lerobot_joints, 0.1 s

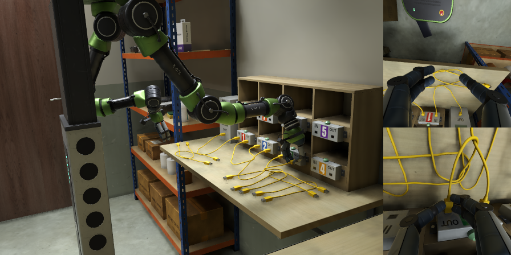R joints 1 28 63 -29 -79 -94, 670 -256 925, 12 18 -98, -17 97 16, 7, tips 0 -11 143, 12 13 146, -12 14 146. L joints -27 -35 135 -43 -104 -66, 282 218 978, 27 0 -96, 0 100 0, 46, tips 0 32 145, 12 -32 146, -12 -31 146. Torso joints 755. Base. Camera -244 -1295 1402, 40 89 -23, 91 -42 -5
{"right_j1.pos": 0.8, "right_j2.pos": 27.9, "right_j3.pos": 63.5, "right_j4.pos": -29.4, "right_j5.pos": -79.3, "right_j6.pos": -94.3, "right_grip.pos": 6, "right_thumb_x.pos": 0.0, "right_thumb_y.pos": -10.6, "right_thumb_z.pos": 143.0, "right_index_x.pos": 11.5, "right_index_y.pos": 13.4, "right_index_z.pos": 145.9, "right_middle_x.pos": -11.5, "right_middle_y.pos": 14.4, "right_middle_z.pos": 146.3, "left_j1.pos": -27.4, "left_j2.pos": -34.8, "left_j3.pos": 135.3, "left_j4.pos": -43.4, "left_j5.pos": -104.3, "left_j6.pos": -66.3, "left_grip.pos": 37, "left_thumb_x.pos": 0.0, "left_thumb_y.pos": 32.1, "left_thumb_z.pos": 145.0, "left_index_x.pos": 11.5, "left_index_y.pos": -31.6, "left_index_z.pos": 146.1, "left_middle_x.pos": -11.5, "left_middle_y.pos": -31.1, "left_middle_z.pos": 146.3, "t1.pos": 754.7, "forward.pos": 0.0, "left.pos": 0.0, "turn_left.pos": 0.0}

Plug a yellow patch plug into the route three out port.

{"right_j1.pos": 0.7, "right_j2.pos": 29.6, "right_j3.pos": 60.9, "right_j4.pos": -29.6, "right_j5.pos": -78.1, "right_j6.pos": -93.4, "right_grip.pos": 0, "right_thumb_x.pos": 0.0, "right_thumb_y.pos": 14.9, "right_thumb_z.pos": 128.3, "right_index_x.pos": 11.5, "right_index_y.pos": -9.7, "right_index_z.pos": 134.9, "right_middle_x.pos": -11.5, "right_middle_y.pos": -9.7, "right_middle_z.pos": 135.3, "left_j1.pos": -27.3, "left_j2.pos": -34.7, "left_j3.pos": 135.2, "left_j4.pos": -43.4, "left_j5.pos": -104.3, "left_j6.pos": -66.5, "left_grip.pos": 37, "left_thumb_x.pos": 0.0, "left_thumb_y.pos": 32.7, "left_thumb_z.pos": 145.1, "left_index_x.pos": 11.5, "left_index_y.pos": -31.6, "left_index_z.pos": 146.1, "left_middle_x.pos": -11.5, "left_middle_y.pos": -31.4, "left_middle_z.pos": 146.3, "t1.pos": 754.5, "forward.pos": 0.0, "left.pos": 0.0, "turn_left.pos": 0.0}
